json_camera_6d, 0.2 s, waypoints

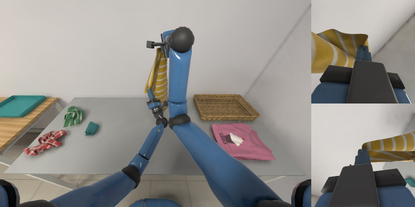R 41 -291 530, -18 -41 89, 22 87 45, 2. L -40 -83 693, -36 -91 23, -54 0 -84, 2. Base. Head 0 42. Camera 1601, 0 -74 -67
{"right": {"position": [0.041, -0.291, 0.530], "rotation": [0.958, -0.280, 0.066, 0.223, 0.867, 0.445], "gripper": 0.002}, "left": {"position": [-0.040, -0.083, 0.693], "rotation": [-0.759, 0.423, 0.495, -0.544, 0.005, -0.839], "gripper": 0.002}, "base": [0.000, 0.000, 0.000], "head": [0.000, 0.734]}

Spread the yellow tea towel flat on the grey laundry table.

{"right": {"position": [0.061, -0.288, 0.534], "rotation": [0.941, -0.158, 0.298, 0.022, 0.910, 0.413], "gripper": 0.000}, "left": {"position": [-0.050, -0.087, 0.679], "rotation": [-0.622, 0.514, 0.591, -0.697, -0.019, -0.717], "gripper": 0.000}, "base": [0.000, 0.000, 0.000], "head": [0.000, 0.736]}
